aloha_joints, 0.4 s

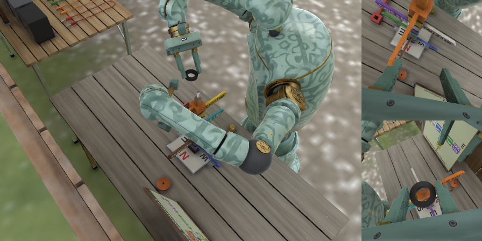R joints 129 6 -83 80 -61 76 -61, 423 158 1149, -28 67 -69, 92 40 3, 45. L joints 138 58 -103 88 -104 144 -142, 461 318 1077, -30 -30 -91, -82 57 8, 68. Torso joints 205. Base. Camera 457 874 1871, 0 -58 -81, -100 1 -1
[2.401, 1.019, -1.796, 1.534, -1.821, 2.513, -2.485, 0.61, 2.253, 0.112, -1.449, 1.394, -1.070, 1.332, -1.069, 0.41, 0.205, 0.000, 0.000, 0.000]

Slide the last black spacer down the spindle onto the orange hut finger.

[2.405, 1.020, -1.795, 1.534, -1.821, 2.517, -2.485, 0.61, 2.204, 0.016, -1.469, 1.372, -1.030, 1.295, -1.121, 0.32, 0.204, 0.000, 0.000, 0.000]
